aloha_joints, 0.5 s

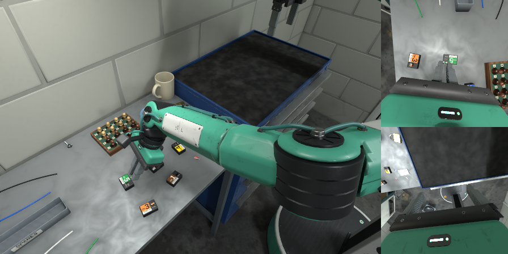R joints 101 1 -76 75 -83 106 -103, 569 108 1242, 0 0 -100, 0 -100 0, 110. L joints 100 65 -124 75 69 -66 96, 624 688 961, 11 47 -87, 97 -23 0, 10. Torso joints 708. Camera 260 849 1545, 47 -51 -72, -72 -70 3
[1.743, 1.133, -2.171, 1.307, 1.210, -1.157, 1.675, 0.09, 1.759, 0.013, -1.328, 1.311, -1.448, 1.852, -1.803, 1.00, 0.708]

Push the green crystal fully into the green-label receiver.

[1.688, 1.094, -2.139, 1.259, 1.123, -1.199, 1.781, 0.09, 1.760, 0.013, -1.327, 1.312, -1.447, 1.853, -1.802, 1.00, 0.707]
